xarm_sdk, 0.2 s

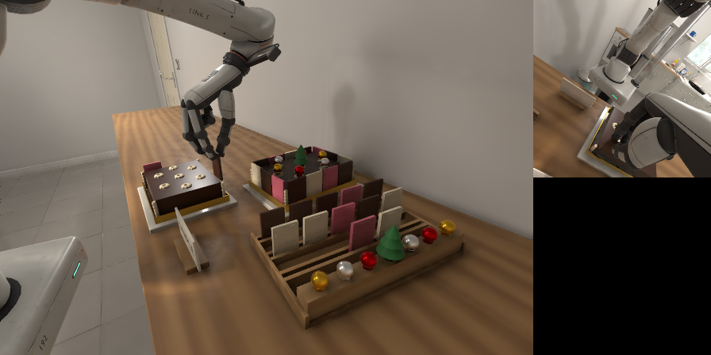R 504 202 935, -4 -2 -100, -99 -15 4, 1, tips 22 54 177, 34 75 179, 9 77 178, -15 61 79, -31 59 72. Camera 438 -406 1121, 27 87 -41, 94 -33 -6
arm.set_servo_cartesian([503.5, 202.1, 935.2, 177.6, -0.9, -81.5])
arm.set_gripper_position(9)
arm.move_thumb(21.6, 53.8, 176.8)
arm.move_index(34.3, 75.4, 178.8)
arm.move_middle(9.4, 77.5, 178.1)
arm.move_ring(-14.7, 60.7, 79.4)
arm.move_little(-31.2, 59.4, 72.4)

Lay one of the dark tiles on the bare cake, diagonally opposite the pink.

arm.set_servo_cartesian([502.8, 200.0, 911.5, 177.7, -0.7, -81.5])
arm.set_gripper_position(0)
arm.move_thumb(24.0, 64.7, 173.7)
arm.move_index(32.1, 69.2, 176.9)
arm.move_middle(8.4, 71.5, 175.1)
arm.move_ring(-14.2, 60.5, 79.4)
arm.move_little(-30.6, 59.3, 72.5)
